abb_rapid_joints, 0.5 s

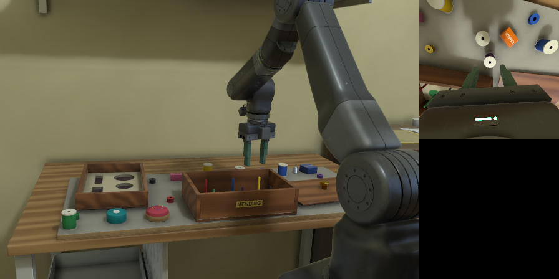R joints 11 49 71 0 61 -11, 617 -174 90, 0 1 -100, 0 -100 -1, 50. Torso joints 453. Base. Camera -307 580 421, 82 -52 -22, -53 -85 4
MoveAbsJ [11.0,48.7,70.7,0.3,60.8,-11.2], vmax, fine, tool0;
g_MoveTo 49.8;
Set_torso [453.0];
Set_base [0.0,0.0,0.0];

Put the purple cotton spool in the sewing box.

MoveAbsJ [11.1,49.6,69.6,0.2,60.7,-11.2], vmax, fine, tool0;
Set_base [0.1,0.0,0.0];
